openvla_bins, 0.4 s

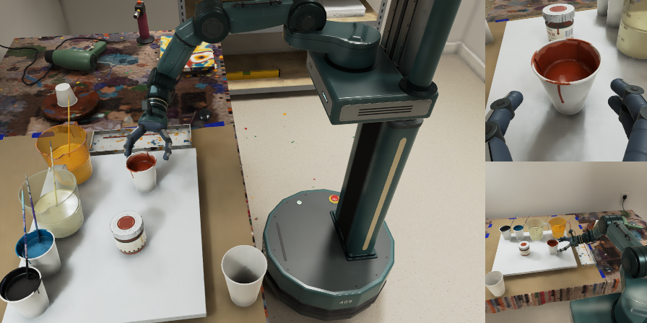R -248 -19 1082, -8 91 -41, -100 -6 6, 85, tips 0 -50 123, 10 49 123, -10 49 123. Camera 1624, 1 -72 -69

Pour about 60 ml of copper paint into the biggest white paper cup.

126 160 121 128 128 128 186 128 127 129 128 125 128 128 126 128
